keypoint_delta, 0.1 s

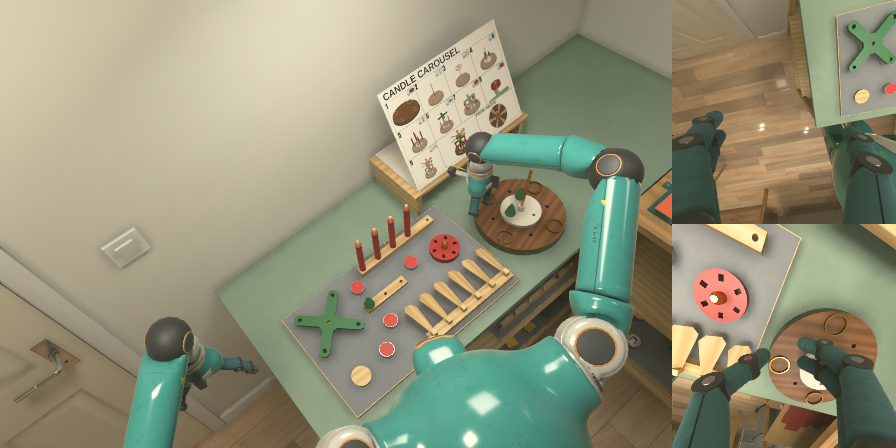R 221 1156 819, 7 100 2, 44 -5 90, 29, tips 0 -24 145, 12 23 147, -12 22 146. L -373 972 312, -1 100 0, 92 1 38, 126, tips 0 75 145, 12 -74 147, -12 -74 147. Base. Camera 1286, -12 82 56, 99 14 0

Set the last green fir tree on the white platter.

R456502468510500492489500509t500499501i500501500m500500500 L500499500500500500500500500 B500500500
